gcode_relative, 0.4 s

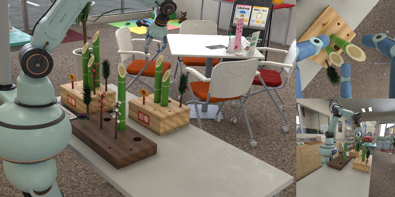R 541 -35 403, 8 46 -88, 94 27 23, 56, tips 0 -36 146, 31 18 146, -31 18 146. Base. Camera -543 -1326 862, 59 71 -39, 78 -63 4

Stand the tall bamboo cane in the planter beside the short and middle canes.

G91 G1 X-91.5 Y-30.9 Z6.8 A1.4 B7.8 C-20.6 S55.6
